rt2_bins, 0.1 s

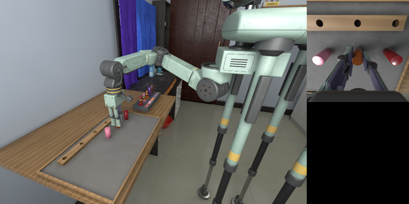R 636 179 43, 0 0 -100, -4 -100 0, 21. Base. Camera 313 681 419, 25 -87 -43, -96 -29 1

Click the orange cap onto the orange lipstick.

0 128 128 132 128 128 128 228 128 128 128
